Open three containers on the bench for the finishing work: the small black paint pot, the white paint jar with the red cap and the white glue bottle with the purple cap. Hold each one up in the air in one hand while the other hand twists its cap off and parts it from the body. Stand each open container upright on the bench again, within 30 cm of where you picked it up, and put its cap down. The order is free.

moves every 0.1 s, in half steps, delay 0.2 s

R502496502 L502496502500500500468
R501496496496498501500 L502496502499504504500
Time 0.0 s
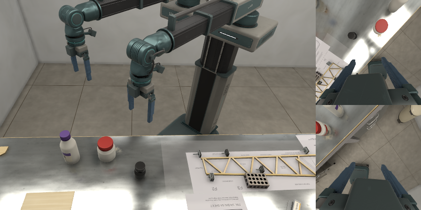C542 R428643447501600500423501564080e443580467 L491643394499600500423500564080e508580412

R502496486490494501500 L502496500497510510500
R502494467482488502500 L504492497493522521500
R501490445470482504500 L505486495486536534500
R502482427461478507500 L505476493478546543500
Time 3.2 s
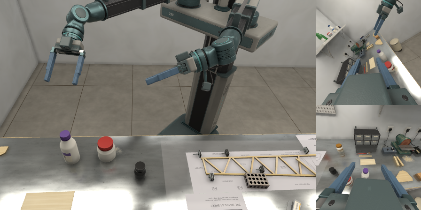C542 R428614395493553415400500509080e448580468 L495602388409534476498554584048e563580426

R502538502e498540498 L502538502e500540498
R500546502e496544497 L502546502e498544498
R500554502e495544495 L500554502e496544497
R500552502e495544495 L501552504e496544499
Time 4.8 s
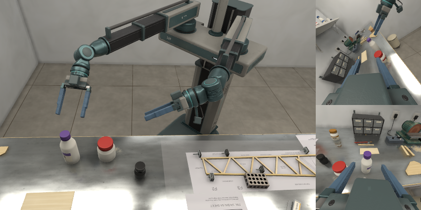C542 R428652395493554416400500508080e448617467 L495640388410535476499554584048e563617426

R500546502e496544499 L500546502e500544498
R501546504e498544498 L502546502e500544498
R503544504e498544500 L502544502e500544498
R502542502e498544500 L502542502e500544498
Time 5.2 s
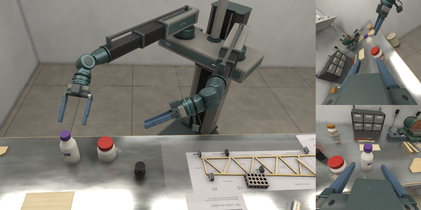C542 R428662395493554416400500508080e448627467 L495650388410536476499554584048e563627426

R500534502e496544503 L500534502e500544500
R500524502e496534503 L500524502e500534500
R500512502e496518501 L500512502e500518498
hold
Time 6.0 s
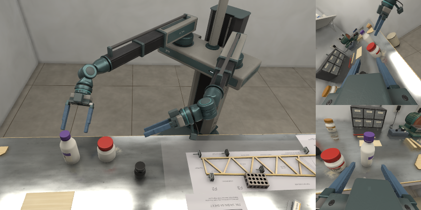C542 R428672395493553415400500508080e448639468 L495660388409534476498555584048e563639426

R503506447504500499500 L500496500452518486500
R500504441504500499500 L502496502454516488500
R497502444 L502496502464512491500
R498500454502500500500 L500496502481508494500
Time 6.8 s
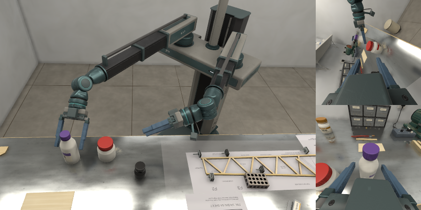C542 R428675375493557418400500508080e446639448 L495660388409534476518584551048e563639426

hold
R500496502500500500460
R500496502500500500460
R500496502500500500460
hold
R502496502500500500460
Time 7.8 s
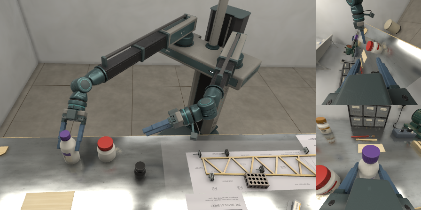C542 R428675374493557418400500509055e446639446 L495660388409534476518584551048e563639426

hold
hold
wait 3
R500492502 L500492502
R500482502e502488500 L500484502e498488500
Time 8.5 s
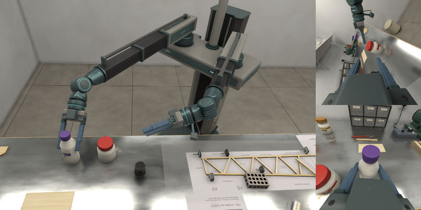C542 R428675374494557418400500508055e446639446 L495660388409534476518584551048e563639426

R502468502e502474500 L501470504e498474500
R502454502e502462500 L503454504e500462500
R503442504e501456504 L502444502e500456500
R501434504e501454506 L500436502e502454500
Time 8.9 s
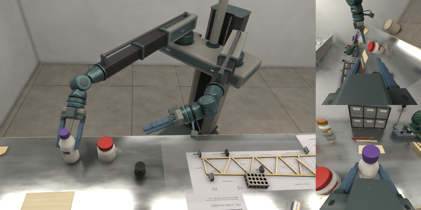C542 R428671374494557418400500508055e446636446 L495657388409534476518584551048e563636426

R500440502e501456504 L500440502e500456500
R500444502e500456500 L502446502e500456500
R500444502e500456500 L502446502499500496500e500456500
R501444504e500456502 L501446504e498456500
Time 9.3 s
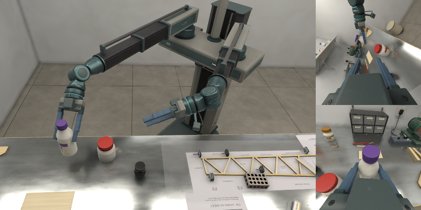C542 R428660374494556417400500508055e446626447 L495645388408532476517585551048e564626426

R501442504e500456502 L501444504e498456500
R502444502e500456500 L500446502e498456498
R502446502e500456498 L500448502e500456498
R502450502e500456498 L500452502e498456498
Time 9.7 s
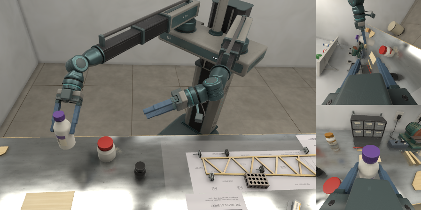C542 R428650374494555417400500508055e446616447 L495635388408532476517585550048e564616426

R501462504e499460494 L501464504e496460499
R500476502e499478496 L503480504e498478498
R500490502 L502492502
hold
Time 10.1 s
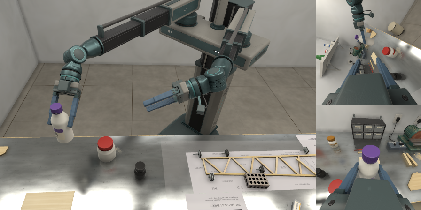C542 R428642374494557418400500508055e446606447 L495627388409534476518584551048e563606426

hold
hold
R505504507504496503500 L492504501499504496500
R508516513511492509500 L480516499497512490500
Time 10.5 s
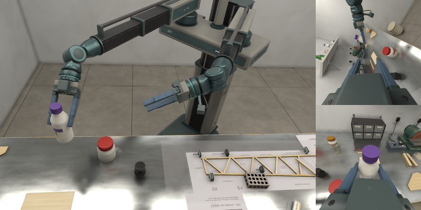C542 R428642374494557418400500508055e446605446 L495627388409534476518584551048e563605426

R513534522524482513500 L461532495493524481500
R518550532533470518500 L449546493490534473500
R521556540539462521500 L438550492490542471500
R524556543543458520500 L435546495492546473500
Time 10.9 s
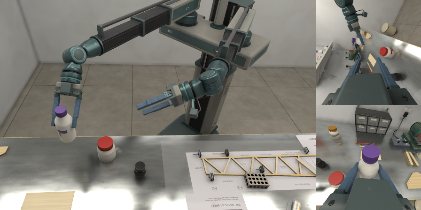C542 R430647377497566425400492497055e446605446 L489633387411543486533583545048e559605420

R524552545543454518500 L435538495493548477500
R524544545542450515500 L435530497496550482500
R524536545540450509500 L437522498496550486500
R524526543537452505500 L436516501496550488500
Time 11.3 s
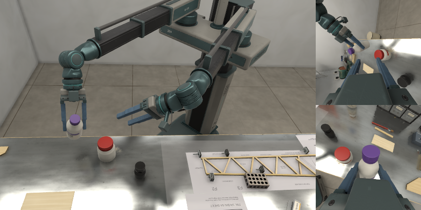C542 R435660386506586449409484462055e445605440 L475643385420559512560577523048e541605402

R519516538531458502500 L436508505499546492500
R516508530522464501500 L436502507501542494500
R513502522516474500500 L443500512499536496500
R508498515510486499500 L453500514499526496500
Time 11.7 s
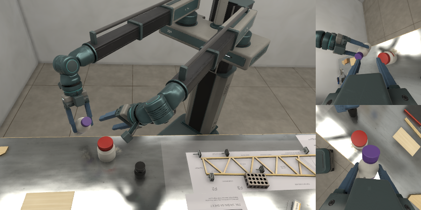C542 R439666394516596476428495431055e443605432 L461646385434565538569572498048e520605384

L468500514499514496500
R501494504502498500500 L480500513498506498500
L491496509498502500500
hold
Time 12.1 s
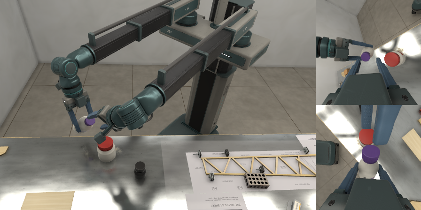C542 R440667396518597484435499424055e442605429 L451648387443567548570570486048e503605378

R502494502
hold
hold
R500494502
hold
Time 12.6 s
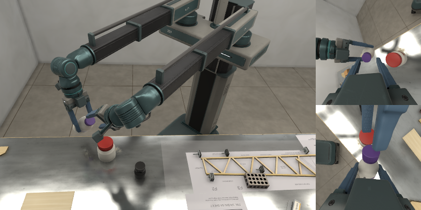C542 R440667397519597484435500424055e442605428 L450648388443567548570570486048e502605378

hold
hold
L489498510498500498500
R500496502500500502500 L478500515496502499500
L478504515494502497500
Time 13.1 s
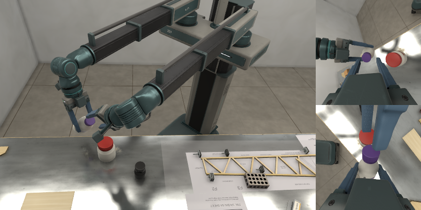C542 R440667396519597484435500424055e442605428 L451648388443567548570570486048e502605378

R500496502500500502500 L485510512493502495500
L491510511493502493500
L491508511493502495500
L495504509493502495500
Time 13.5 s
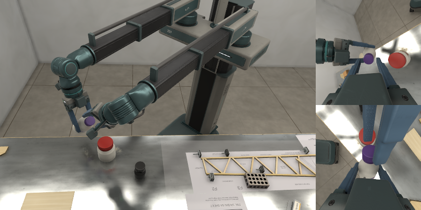C542 R440667396518597484435499424055e443606428 L446650390446570546572567482048e497606382

L497502506
L499498504498500498500
hold
hold
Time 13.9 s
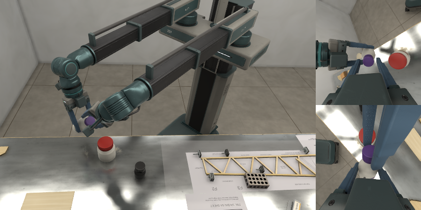C542 R440667396517597484435499424055e443605428 L445652392449574544574564478048e494605384

L502494502500500500460
L502494502500500500460
L500494502500500500460
L500494502500500500460
L500494502500500500467
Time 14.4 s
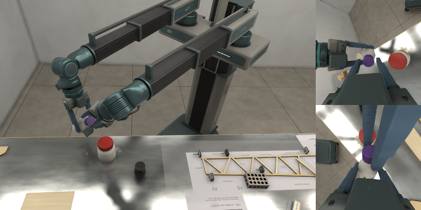C542 R440667396517597484435499424055e443605428 L445652392449574543574564478045e494605384

hold
L500494502502496498500
L500494502513480488500
L500494502527460476500
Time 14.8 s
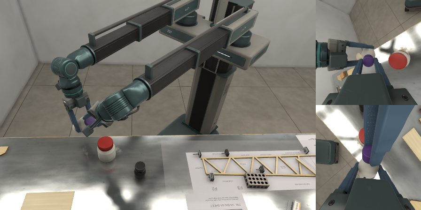C542 R440667396517597484435499424055e443605428 L445652392449574544574564479032e494605384

L500494502542438464500
L500494502551424457500
L502494502554418454500
L501494504556418452500
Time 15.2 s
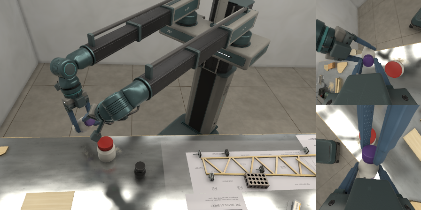C542 R440667396518597485436500423055e442605427 L445653392449574543586548518032e494605384

L500494502554420454500
L500496502554420454500
L500496502556418452500
L500494502556418452500
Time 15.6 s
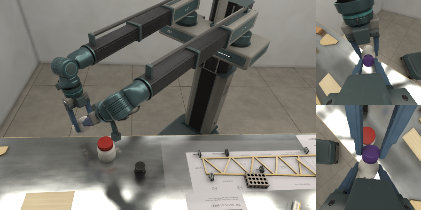C542 R440667396517597484435499424055e443605428 L445652392449574543564500576032e494605384

L500496502554420454500
L498496502554420454500
R502494502500500500500 L498496502554420452500
L498496502554420452500
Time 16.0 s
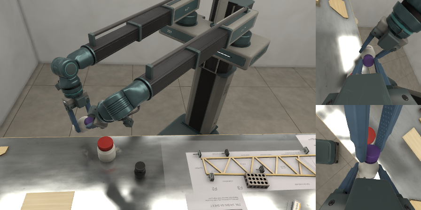C542 R440667396517597485435499424055e443605428 L445652392449574544504451587032e494605384

L500496502554420454500
L500496502552420455500
L500496502554418452500
L498496502554418452500
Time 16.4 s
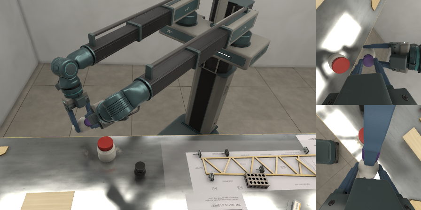C542 R440667396517597485435500424055e443605428 L445652392449574544441433545032e494605384

L498498502554420452500
L498498502554420452500
L500498502554420452500
L501498504552420453500
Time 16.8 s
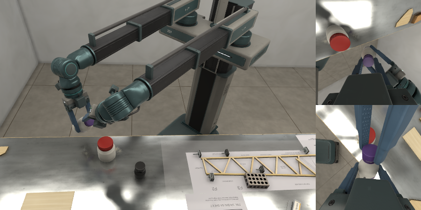C542 R440667396517597485435500424055e443605428 L445652392449574544414455475032e494605384

L499498504552420453500
L499498504554420452500
L498498502554420452500
L499498504554418452500
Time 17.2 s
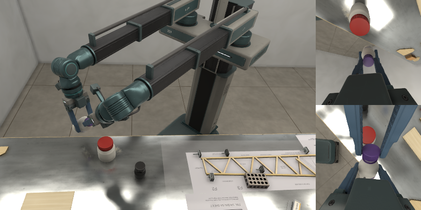C542 R440667397517597485435500424055e443605428 L445652392448574544439505421032e494605384

L499498504554418452500
L499498504552422453500
L499498504545434460500
L499496504534450469500
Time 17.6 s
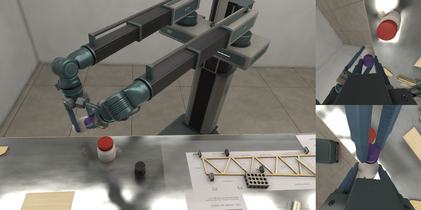C542 R440667397517597485435499424055e443605428 L445652392448574544502552415032e494605384

L502494502520470485500
L504490501508490497500
L506486499504498503500
L508486497505500505500
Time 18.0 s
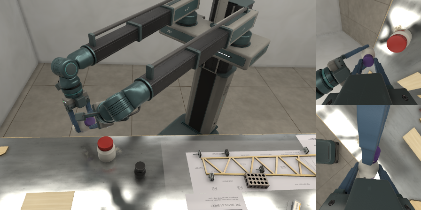C542 R440667396517597485435500424055e443605428 L445652391448573544536566434032e494605384

L506488497
hold
R501494504
hold
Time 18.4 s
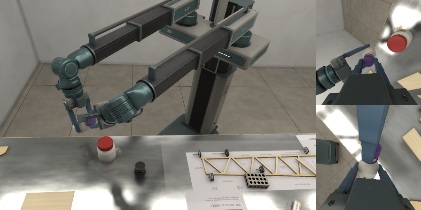C542 R440667396517597485435499424055e443605428 L446650391446571546535568435032e496605382

hold
hold
L509490495499504506500
L520486487496512513500
L539494473479530521500
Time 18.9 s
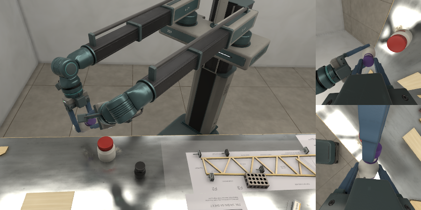C542 R440667397517597485435499424055e443605428 L446650391446571546535568435032e496605382

L554508469457550526500
R498494498496506501500 L569522485441566526500
R493492495492512501500 L577530514436574523500
R484486488484522502500 L582532543436578519500
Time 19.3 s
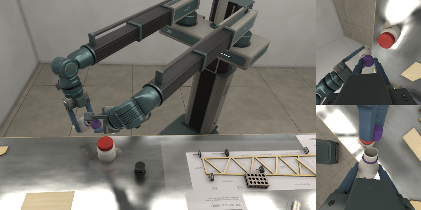C542 R440667397517597485435499424055e443605428 L454651385446571545510559420032e503605377

R479482481478534501500 L585532559436580517500
R479476477471540498500 L579532564439584512500
R476470473469542496500 L572530557443588508500
R476464469467542494500 L555526537448592503500
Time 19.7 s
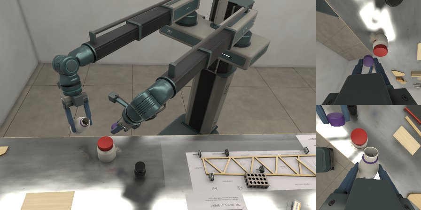C542 R437665393513595472424492436055e442605433 L471658392458583535454514412032e513605390

R479456466466542490500 L539522517452594500500
R483452466464540489500 L522518501455596496500
R483446466464538487500 L513514488459598493508
R487442465463536483500 L505510477464598491500
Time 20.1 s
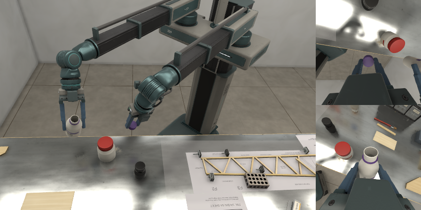C542 R432659386505585447407484466055e443606441 L483665400474594522409484462032e515606406

R490442467465532482500 L498506472470590488500
R492448471470526484500 L494502471476578487500
R495454476474520487500 L493498475482564488500
R498464484483514490500 L493496481489544491500
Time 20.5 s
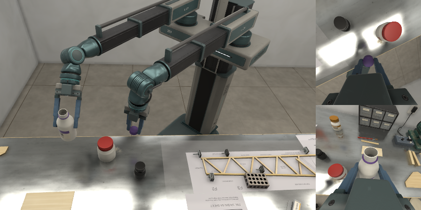C542 R429648378497568426400491496055e445605446 L484668395491599508407489534033e507605409

R501476490489508493500 L496496488493526495500
R501486496 L499496496498512498500
R502492500498500500500 L500496502500504500500
hold
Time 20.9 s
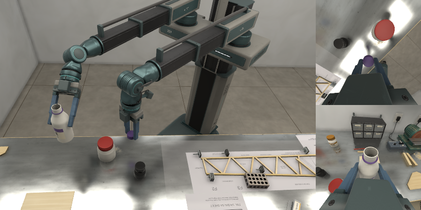C542 R428642374493557418400500508055e446605446 L483669391500600500424500565033e501605409

R503494504
hold
hold
R500498502 L502500502
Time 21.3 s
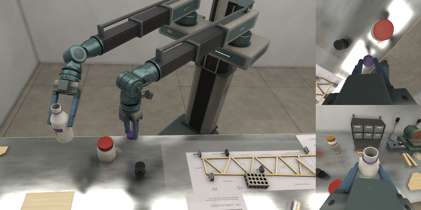C542 R428642374493557418400500508055e446605446 L483669391500600500426500567033e501605409

R500510502e498516498 L502512502e498516498
R500526502e498532498 L502528502e498532498
R502542502e497542496 L500542502e498542498
R502552502e497546494 L500552502e498546498
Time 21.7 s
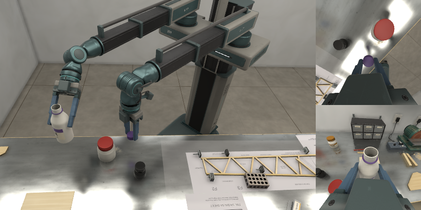C542 R428643374493557418400500508055e446607447 L483670391500600500426500567033e501607409

R502550502e497544494 L500552502e498544498
R500546502e497544496 L502552502e498544498
R501544504e498544498 L502552502e498544498
R503544504e498544498 L502552502e498544498
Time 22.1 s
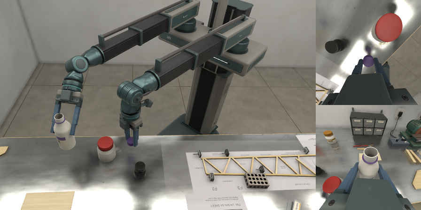C542 R428653374493558419400500508055e446616446 L483680391500600500425500567033e501616409

R502536502e498544500 L500544502e498544498
R502522502e498536502 L500530502e498536498
R500506502
hold
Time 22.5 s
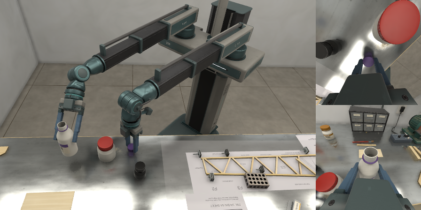C542 R428663374493557418400500508055e446626446 L483690391500600500425500567033e501626409

hold
hold
hold
L502496502500500500522
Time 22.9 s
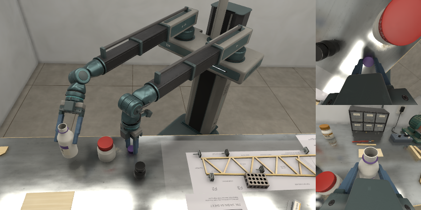C542 R428664374493557418400500508055e446628447 L483691391500600500425500567033e501628409

hold
hold
hold
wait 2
L500496502498500502500
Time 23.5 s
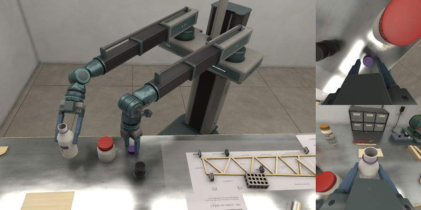C542 R428664374493557418400500508055e446628446 L483691391500600500425500567054e501628409

L500496502493500505500
L504494503485500512500
L507490507477500521500
L509482509469500528500
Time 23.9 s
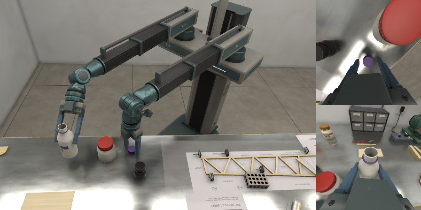C542 R428664374493557418400500508055e446628446 L483691391498600498425500567055e502628410

L512470511464502533500
L518460502462504535500
L534452483465510537500
L548444467469516538500
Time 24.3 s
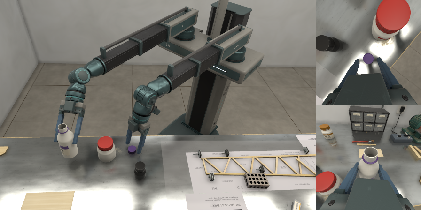C542 R428664374493557418400500508055e446628446 L484688392479595478426499567055e515628424

L557438456471522538500
L558436452473522536513
L560432450472522534500
L558430452474520532500
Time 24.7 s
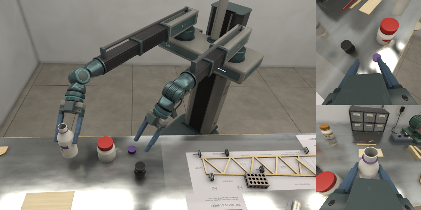C542 R428664374493557418400500508055e446628446 L493678386451578461434496575055e539628431

L551438459477516525500
L538450471480510519500
L524464481487506512500
L513478492493504507500
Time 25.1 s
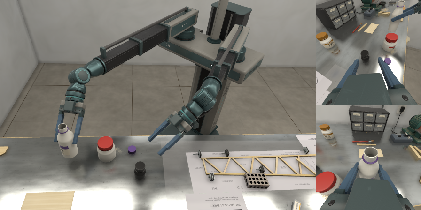C542 R428664374493557418400500508055e446628446 L506665375430557457446498584066e561628425

L506488497
hold
hold
hold
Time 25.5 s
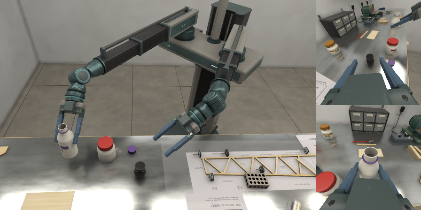C542 R428664374493557418400500508055e446628446 L509660372426550456449500586068e566628423

R501502504e498508500 L501504504e500508498
R501518504e498524500 L501520504e500524498
R500534502e498538498 L500534502e498538498
R500540502e498544498 L500542502e498544498
R502536502e500542500 L500538502e500542498
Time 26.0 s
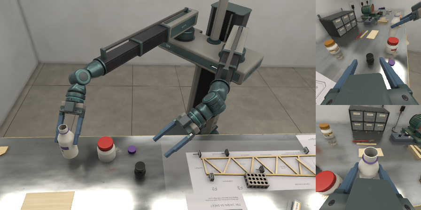C542 R428666374493557418400500508055e446630447 L509662372426550456449500586068e566630423

R502524502e500530500 L500524502e500530498
hold
R501496504
hold
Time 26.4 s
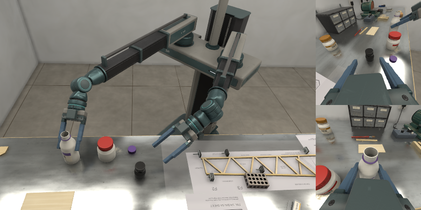C542 R428675374493556418400500508055e446639446 L509671372425550456449500586068e566639423

hold
R500496502500500500526
hold
hold
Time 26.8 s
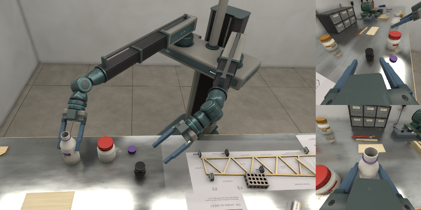C542 R428675374493557418400500508055e446639447 L509671372425550456449500586068e566639423

hold
hold
hold
hold
